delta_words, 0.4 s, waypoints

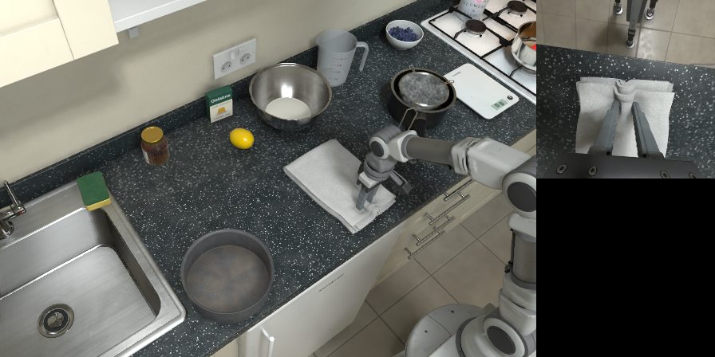R 303 1036 703, -1 100 1, -78 0 -62, 23. Camera 1059, 4 80 60, 100 -5 0

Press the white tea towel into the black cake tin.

R right 1 down 8 near 1 tipnear 1 close 12
